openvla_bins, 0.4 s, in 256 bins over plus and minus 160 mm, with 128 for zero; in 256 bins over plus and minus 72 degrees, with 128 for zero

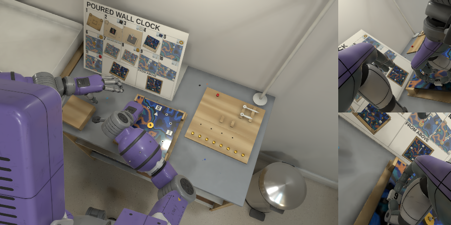R -144 24 1074, -1 40 92, 38 -85 37, 7, tips 18 31 107, 19 61 108, 6 45 63, -11 43 56. L -226 -64 994, 35 25 90, -88 41 23, 96, tips 15 9 124, 21 -102 125, 4 -102 125, -12 -103 122. Base. Camera 1033, 0 -38 -92

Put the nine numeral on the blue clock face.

128 129 129 128 128 128 0 128 125 131 128 133 130 128 128 128 128 128 128 128 128 128 128 128 128 255 128 128 128 128 128 128 128 128 128 128 128 128 128 128 128
